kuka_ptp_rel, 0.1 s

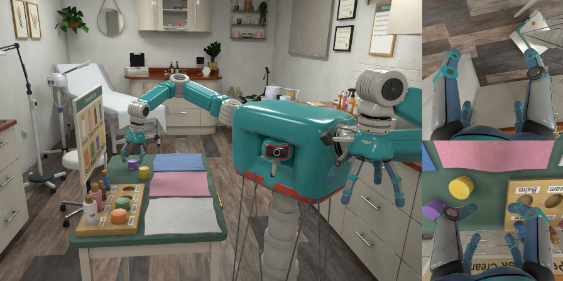R joints 91 102 -97 111 95 -70 18, 405 -503 942, 13 -9 -99, 98 15 11, 72, tips 0 -42 123, 42 0 123, 0 43 123, -42 0 123. L joints 77 94 -41 102 -69 115 -56, 373 443 1136, 0 -1 -100, 0 -100 1, 126, tips 0 73 123, 73 0 123, 0 -73 123, -73 0 123. Torso joints 399. Base. Camera 1033 704 1426, -64 -72 -29, -75 66 2

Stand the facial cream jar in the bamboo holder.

R: PTP_REL {A1 -0.86, A2 2.41, A3 -0.03, A4 -0.74, A5 0.58, A6 0.16, A7 -2.59}
R: GRIP(72.3)
